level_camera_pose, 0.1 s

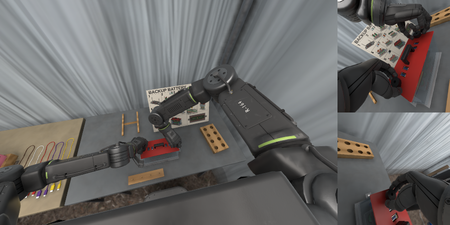R 32 607 257, 0 100 0, 76 0 -65, 26, tips 13 20 105, 20 58 105, 5 59 105, -8 34 55, -18 33 50. L -134 607 221, 0 100 0, -34 1 -94, 25, tips 12 -21 105, 20 -59 105, 5 -57 105, -8 -34 55, -18 -33 50. Base. Camera 752, 0 80 61, 100 0 0
R508652314500600500576500435026t500500500i500500500m500500500r500500500l500500500 L466652305500600500466501406025t500500500i500500500m500500500r500500500l500500500 B500500500

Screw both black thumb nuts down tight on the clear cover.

R508652314500600500546499411019t500502500i500496500m500495500l500500499 L467652305500600499435499424017t500496500i500505500m500503500
